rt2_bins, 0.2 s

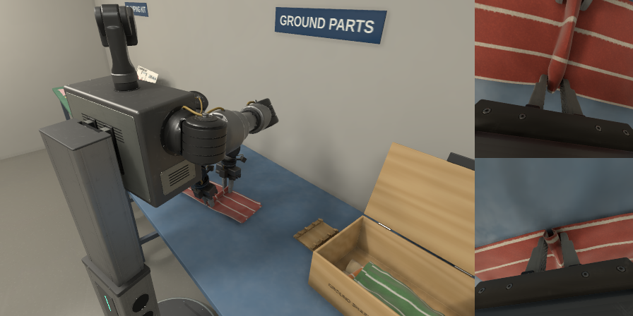R 454 10 15, -12 0 -99, 0 -100 0, 24. L 328 7 16, 26 0 -97, 1 -100 1, 24. Base. Camera -370 -711 803, 68 54 -49, 62 -79 -1

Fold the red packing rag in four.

0 127 128 128 127 129 128 214 128 127 128 129 128 128 214 128 128 128
